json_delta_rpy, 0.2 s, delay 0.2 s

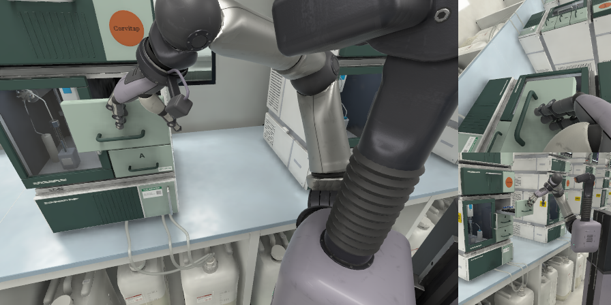R 393 19 462, 18 -38 -91, 91 42 1, 81, tips 13 -10 103, 18 89 104, 3 90 105, -11 90 102. Camera 93 262 635, 42 -74 -53, -86 -51 2

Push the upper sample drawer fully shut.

{"arm": {"position": {"x": 15.1, "y": -15.3, "z": -0.1}}}
